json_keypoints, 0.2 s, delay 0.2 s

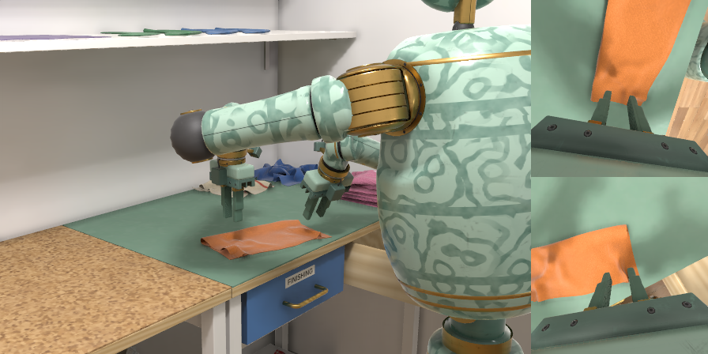R 452 -4 865, 48 -5 -88, -10 -100 0, 29. L 527 181 878, -1 0 -100, -100 1 1, 29. Base. Camera -598 1001 1312, 75 -61 -24, -63 -78 0
{"right": {"points": [395.0, 1.5, 970.0, 454.4, 19.9, 864.5, 449.7, -28.9, 864.7]}, "left": {"points": [527.5, 181.3, 997.8, 501.8, 180.9, 878.0, 551.3, 180.5, 877.6]}, "base": [0.0, 0.0, 0.000]}

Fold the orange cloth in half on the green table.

{"right": {"points": [398.5, 18.3, 970.6, 456.9, 36.4, 864.5, 452.2, -12.4, 864.9]}, "left": {"points": [537.1, 170.5, 994.9, 512.6, 176.5, 875.0, 560.0, 162.4, 874.9]}, "base": [0.1, -0.1, 0.000]}
